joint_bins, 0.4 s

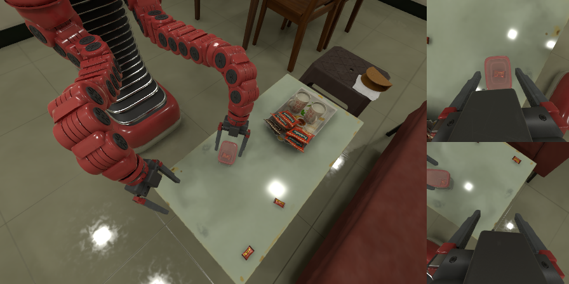R joints -17 34 21 6 16 -35 -49, 778 -244 160, 41 23 -88, 50 -87 0, 80. L joints -15 34 7 1 14 -31 -56, 772 24 72, 17 -30 -94, -86 -51 0, 80. Torso joints 201. Camera 943 -285 724, -31 39 -87, 70 71 6

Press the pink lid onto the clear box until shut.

128 128 128 128 128 128 128 255 125 127 130 129 128 127 127 153 128
